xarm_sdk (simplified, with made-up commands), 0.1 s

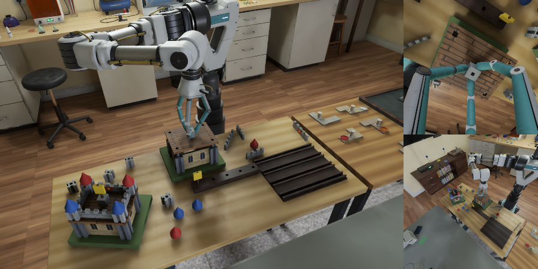R 392 -321 140, -1 -5 -100, -20 -98 6, 19, tips 0 -12 198, 16 8 199, -15 9 199. Base. Camera 1082 -665 720, -69 38 -61, 51 86 -4
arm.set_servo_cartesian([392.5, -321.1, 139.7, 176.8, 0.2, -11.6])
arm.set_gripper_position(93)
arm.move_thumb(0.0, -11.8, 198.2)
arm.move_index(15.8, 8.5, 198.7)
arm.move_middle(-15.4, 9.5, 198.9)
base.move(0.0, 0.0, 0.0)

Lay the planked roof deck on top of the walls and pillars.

arm.set_servo_cartesian([392.6, -321.6, 137.1, 176.8, 0.2, -11.6])
arm.set_gripper_position(20)
arm.move_thumb(1.0, -3.5, 195.7)
arm.move_index(-8.1, 0.1, 189.7)
arm.move_middle(7.1, 0.9, 190.5)
